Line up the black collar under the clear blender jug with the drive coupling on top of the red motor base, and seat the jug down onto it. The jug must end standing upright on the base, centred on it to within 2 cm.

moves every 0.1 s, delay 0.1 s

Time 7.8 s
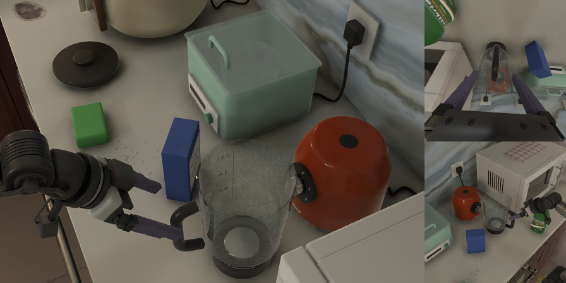C549 R484662358558578525460500591080e380626318

R502504501
R505509502
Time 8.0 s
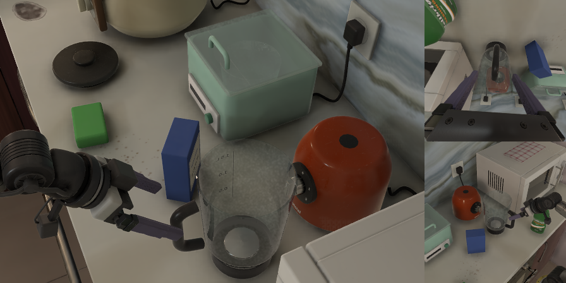C549 R484662358558578525460500591080e380626318

R509517503501500499500
R512524505501500498500
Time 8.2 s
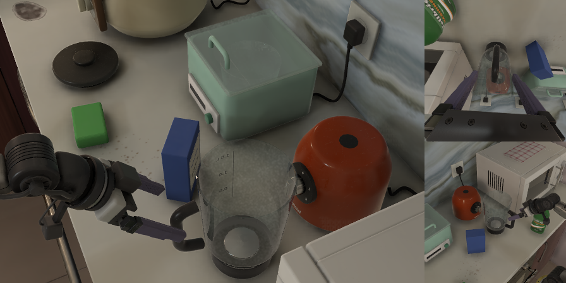C549 R486666359558577526460500591080e381626318

R515530507501500498500
R516533508501500498500
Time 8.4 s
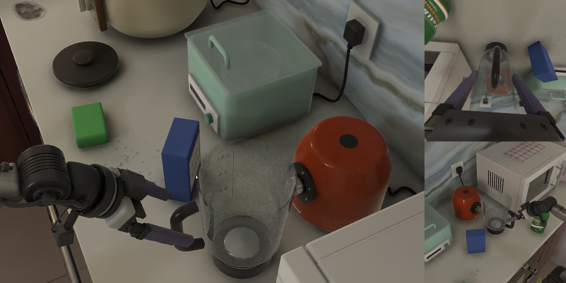C549 R489673361559576526460500591080e384625319

R516532507501500498500
R514528506501500498500
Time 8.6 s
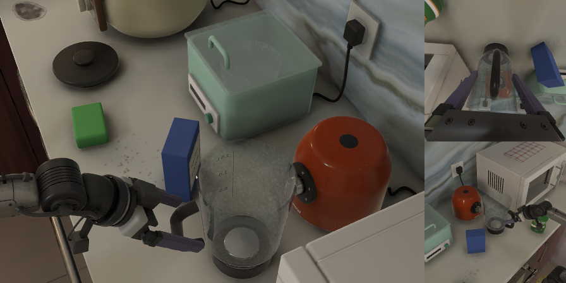C549 R492678362560575526460500591080e385625320

R512523505501500498500
R509518504501500498500
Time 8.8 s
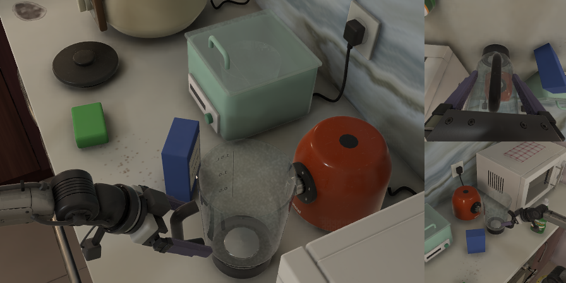C549 R495684363561574527460500591080e389625321

R506512503
R503507502
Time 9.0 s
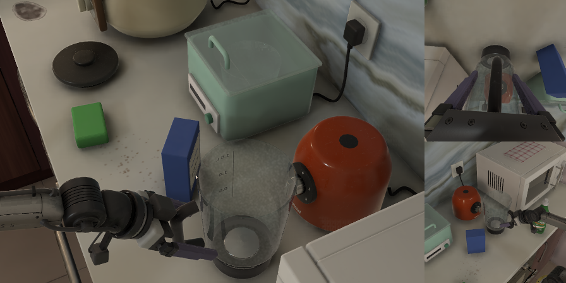C549 R497688364562573528460500591080e392624322

R502503501
hold
